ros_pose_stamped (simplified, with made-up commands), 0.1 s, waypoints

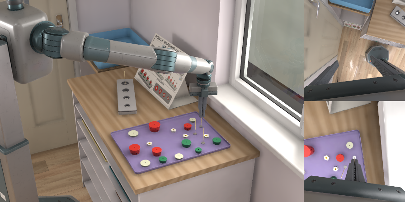R 645 -549 80, 0 0 -100, 75 -66 0, 2. L 385 545 435, 0 0 -100, 0 -100 0, 128. Base. Camera -868 -1659 1238, 63 60 -50, 69 -73 -1
right_pose: {position: {x: 0.6450, y: -0.5490, z: 0.0796}, orientation: {x: -0.911, y: -0.412, z: -0.001, w: 0.002}}
right_gripper: {position: 0.0022}
left_pose: {position: {x: 0.3845, y: 0.5450, z: 0.4353}, orientation: {x: 1.000, y: 0.000, z: -0.001, w: 0.001}}
left_gripper: {position: 0.1280}
base: {forward: 0.0000, left: 0.0000, turn_left: 0.000}

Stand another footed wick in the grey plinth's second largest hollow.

right_pose: {position: {x: 0.6445, y: -0.5484, z: 0.0804}, orientation: {x: -0.913, y: -0.409, z: 0.000, w: 0.002}}
right_gripper: {position: 0.0000}
left_pose: {position: {x: 0.3842, y: 0.5455, z: 0.4350}, orientation: {x: 1.000, y: 0.000, z: -0.001, w: 0.000}}
base: {forward: 0.0001, left: 0.0007, turn_left: 0.001}
